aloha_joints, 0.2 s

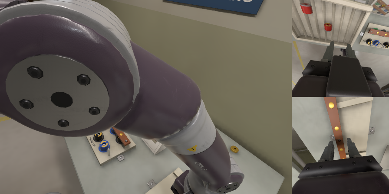R joints 28 71 9 59 1 41 -29, 516 -431 56, -1 1 -100, 0 100 1, 43. L joints 14 22 36 80 0 41 -14, 469 292 215, 0 0 -100, 0 -100 0, 40. Torso joints 853. Base. Camera 311 -454 514, 54 62 -57, 80 -59 11
[0.249, 0.384, 0.630, 1.401, -0.001, 0.720, -0.246, 0.43, 0.492, 1.238, 0.155, 1.034, 0.010, 0.722, -0.498, 0.45, 0.853, 0.000, 0.000, 0.000]

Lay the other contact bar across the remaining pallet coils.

[0.249, 0.384, 0.629, 1.401, -0.001, 0.720, -0.246, 0.43, 0.489, 1.241, 0.161, 1.036, -0.007, 0.707, -0.482, 0.45, 0.853, 0.000, 0.000, 0.000]
